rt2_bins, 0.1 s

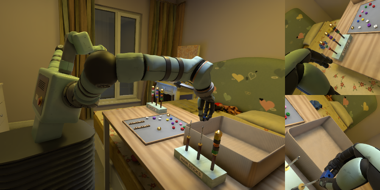R 406 -619 1003, 0 0 -100, 99 -11 0, 11, tips 14 25 105, 18 49 106, 4 49 106. L 530 240 1078, 0 0 -100, -77 64 0, 81, tips 13 10 103, 18 -89 104, 3 -90 105. Base. Camera -140 -858 1209, 66 71 -23, 74 -67 5

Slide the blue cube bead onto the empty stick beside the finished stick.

0 128 128 123 128 128 129 255 128 128 128 128 128 128 128 128 128 128 128 128 128 128 128 0 128 128 128 128 128 128 128 128 128 128 128 128
